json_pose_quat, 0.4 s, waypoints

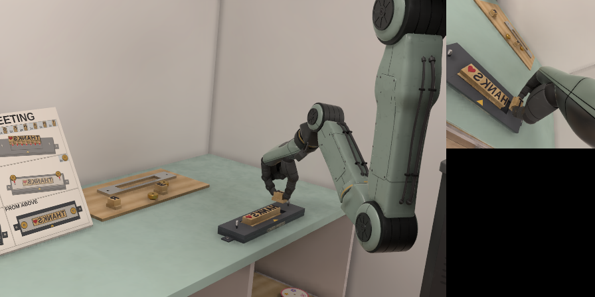R 442 -192 74, 2 -26 -97, 100 4 1, 9, tips 20 37 148, 21 77 150, 8 54 76, -13 52 67. Base. Camera -388 1104 585, 60 -76 -26, -76 -64 8
{"arm": {"position": [0.442, -0.192, 0.074], "rotation": [0.096, 0.688, 0.714, -0.088], "gripper": 0.009, "thumb": [0.020, 0.037, 0.148], "index": [0.021, 0.077, 0.150], "middle": [0.008, 0.054, 0.076], "ring": [-0.013, 0.052, 0.067]}, "base": [0.000, 0.000, 0.000]}

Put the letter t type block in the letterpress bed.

{"arm": {"position": [0.440, -0.194, 0.058], "rotation": [0.096, 0.690, 0.712, -0.093], "gripper": 0.000, "thumb": [0.022, 0.056, 0.143], "index": [0.024, 0.057, 0.144]}}
